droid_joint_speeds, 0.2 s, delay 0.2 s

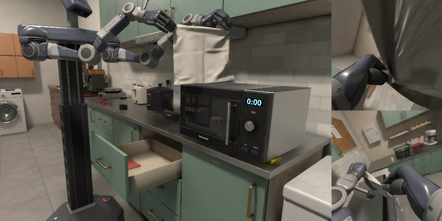R joints -47 90 -11 42 -21 -69 92, 594 308 1473, 42 75 -51, 90 -42 12, 0, tips 13 42 125, 22 50 126, 4 50 127, -13 47 121, -27 49 109. L joints 23 87 14 40 28 -52 -70, 784 462 1450, 75 33 -58, -66 45 -60, 0, tips 15 -40 125, 18 -51 126, 4 -49 126, -12 -47 122, -28 -49 109. Torso joints 744. Camera 1411 -347 1271, -78 59 -19, 60 80 0

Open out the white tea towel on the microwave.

[0.09, -0.14, -0.22, 0.41, -0.16, -0.46, 0.25, 1.00, 0.000, 0.000, 0.000, 0.000, 0.000, 0.000, 0.000, 0.000, 0.000, 0.000, 0.000, 0.000, 0.000, 0.000, 0.000, -0.26, 0.00, 0.14, 0.03, 0.09, -0.18, -0.20, 1.00, 0.000, 0.000, 0.000, 0.000, 0.000, 0.000, 0.000, 0.000, 0.000, 0.000, 0.000, 0.000, 0.000, 0.000, 0.000, -0.012]
